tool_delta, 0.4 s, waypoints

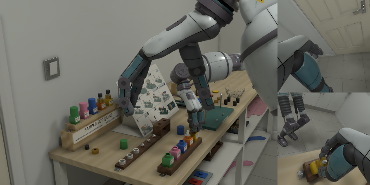R 231 646 1448, 0 100 1, 24 1 -97, 22, tips 21 37 153, 34 80 154, 9 79 154. L 48 216 595, 0 100 0, 100 0 -3, 119, tips 21 14 152, 30 -130 154, 6 -130 154. Base. Camera 733, -1 31 95, 100 3 0

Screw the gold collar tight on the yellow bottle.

R502500500500500593485t503522493i499489497m500491497 L500501499
